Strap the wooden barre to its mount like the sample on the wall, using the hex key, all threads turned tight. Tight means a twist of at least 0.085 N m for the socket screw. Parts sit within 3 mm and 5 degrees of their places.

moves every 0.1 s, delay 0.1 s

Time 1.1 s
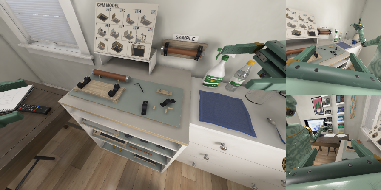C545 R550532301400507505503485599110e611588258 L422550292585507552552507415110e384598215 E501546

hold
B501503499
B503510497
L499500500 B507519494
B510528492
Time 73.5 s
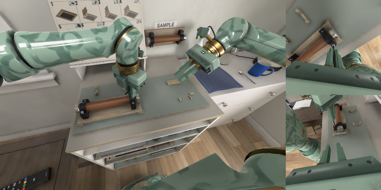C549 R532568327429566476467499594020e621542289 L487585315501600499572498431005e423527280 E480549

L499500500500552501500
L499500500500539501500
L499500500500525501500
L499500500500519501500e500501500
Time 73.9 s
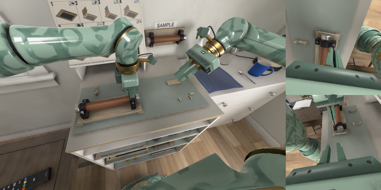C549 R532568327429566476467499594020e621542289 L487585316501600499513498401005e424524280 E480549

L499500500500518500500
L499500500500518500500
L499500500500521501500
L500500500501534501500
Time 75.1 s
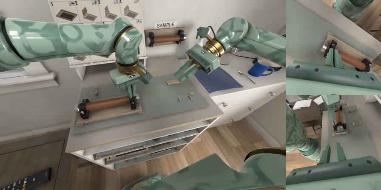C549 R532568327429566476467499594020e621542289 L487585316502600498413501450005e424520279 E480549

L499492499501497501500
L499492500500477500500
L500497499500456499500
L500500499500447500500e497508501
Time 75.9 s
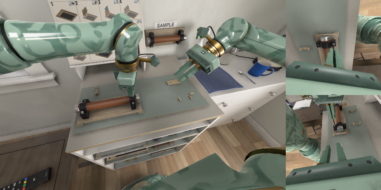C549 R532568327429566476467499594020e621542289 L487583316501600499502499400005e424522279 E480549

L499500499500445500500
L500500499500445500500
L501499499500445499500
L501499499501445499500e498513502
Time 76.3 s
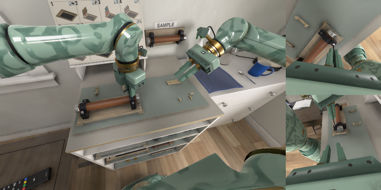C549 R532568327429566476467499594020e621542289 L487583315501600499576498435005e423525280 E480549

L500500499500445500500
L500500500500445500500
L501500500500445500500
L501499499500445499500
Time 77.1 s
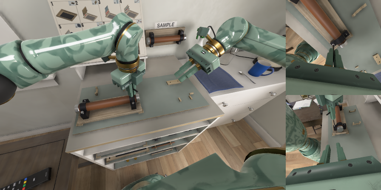C549 R532568327429566476467499594020e621542289 L487583316501600499557501582005e423533281 E480549

L500501499500448500500
L500504499501461500500
L500506499500477500500
L500504500500496500500e500508500
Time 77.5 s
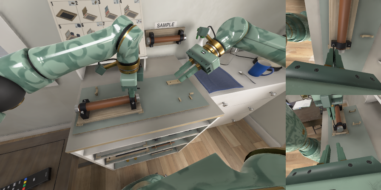C549 R532568327429566476467499594020e621542289 L487584316501600499494501600005e424538282 E480549

L500502500500513500500
L500500499500532500500
L499500499500547501500
L499500499500554501500
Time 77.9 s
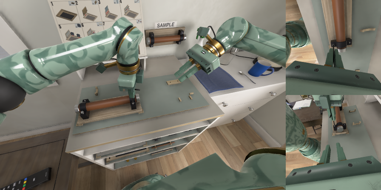C549 R532568327429566476467499594020e621542289 L487585316502600499524501597005e424538282 E480549

L499500499500555501500
L499500499500555501500
L499500499500555501500
L499500500500555501500e500492499
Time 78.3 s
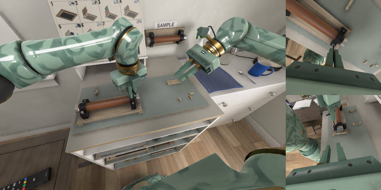C549 R532568327429566476467499594020e621542289 L487585315502600499588499547005e423533281 E480549

L499500500500555501500
L499500500500555501500
L499500500501555501500
L499500500501555501500
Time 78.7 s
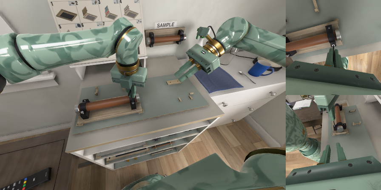C549 R532568327429566476467499594020e621542289 L487585315501600498594498466005e423529281 E480549

L499500500500555501500
L499500500500555501500
L499500500500555501500e500496499
L499500500500555501500
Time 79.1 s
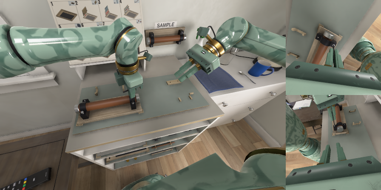C549 R532568327429566476467499594020e621542289 L487585315501600499538498407005e423524280 E480549

L499500500500554501500
L500500500500554501500
L500500500500555501500
L500500500500556501500
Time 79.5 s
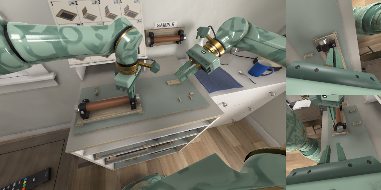C549 R532568327429566476467499594020e621542289 L487585316502600499457499410005e424522279 E480549

L500500500500551501500
L499500500500532501500
hold
hold
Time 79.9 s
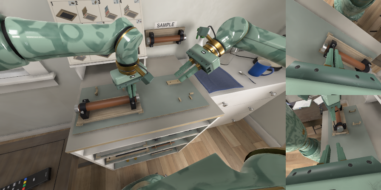C549 R532568327429566476467499594020e621542289 L487585316501600498413500450005e425520279 E480549

hold
L499495499
L499492499501497500500
L499493499500478500500
L500497499500456500500
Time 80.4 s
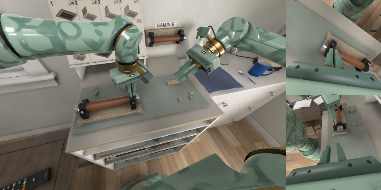C549 R532568327429566476467499594020e621542289 L487583316501600499414501449005e424519279 E480549

L501499500500446500500e499509502
L500500499500445499500
L500500499501445499500
L500500499501445500500
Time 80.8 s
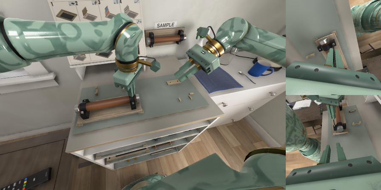C549 R532569327429566476467499594020e621542289 L486583316501600498471499404005e424522279 E480549

L500499499500445500500
L500500499500445499500
L500500499500445499500
L500499499500445500500
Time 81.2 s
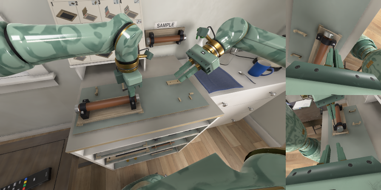C549 R532569327429566476467499594020e621542289 L486583316501600499552498415005e423524280 E480549

L501499500500445500500
L501500499501445500500
L500500499501446500500
L500499499500445499500e499512502
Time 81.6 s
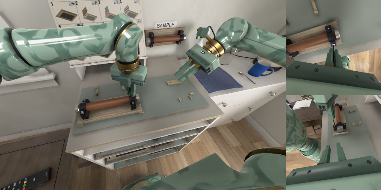C549 R532569327429566476467499594020e621542289 L487583315501600499598499481005e423527280 E480549

L501499500500445499500
L500500500500445500500
L500500500500445500500
L501500500500445499500
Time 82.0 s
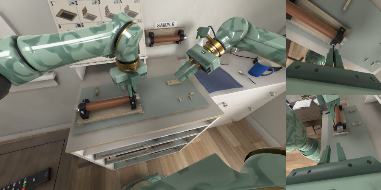C549 R532568327429566476467499594020e621542289 L487583315501600499580500560005e423531281 E480549

L501501499500445499500
L500501500500448500500
L500504500500461500500
L500506499500476500500
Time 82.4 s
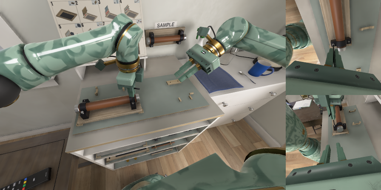C549 R532568327429566476467499594020e621542289 L487583316501600498510501599005e424536281 E480549

L500505499500495500500
L500501499500513500500e500502500
L500500499500533501500
L500500499500548501500
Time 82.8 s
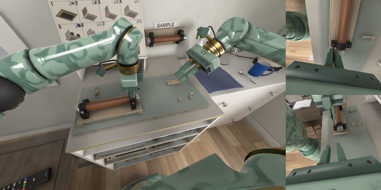C549 R532568327429566476467499594020e621542289 L487585316501600498499502600005e424538282 E480549

L499500499500554501500
L499500499500555501500
L499500499500555501500
L499500499500555501500
